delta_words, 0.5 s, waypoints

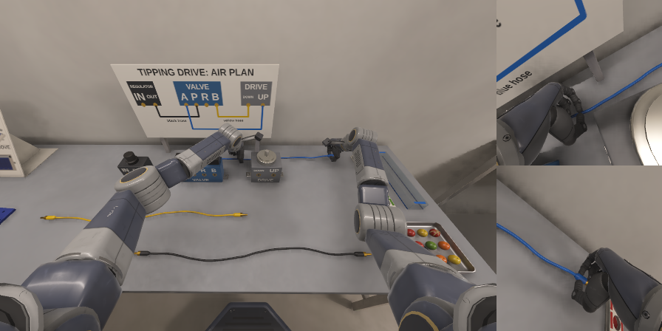R 386 573 605, 5 100 3, 2 -3 100, 2, tips 17 34 106, 18 58 107, 6 45 63, -10 42 56, -22 42 51. L -32 572 587, 12 99 -7, 8 -8 -99, 0, tips 19 -37 107, 21 -52 108, 6 -45 63, -10 -42 56, -22 -42 51. Base. Head 0 46. Camera 588, 0 72 69, 100 0 0

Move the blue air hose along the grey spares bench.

R up 6 tipaway 0 close 2t502506497i501494497m500500500r499500501l500500500 L up 6 near 2 tipaway 0t500495497i499504498m500500502r500500501l501501500 B500500500 E499500
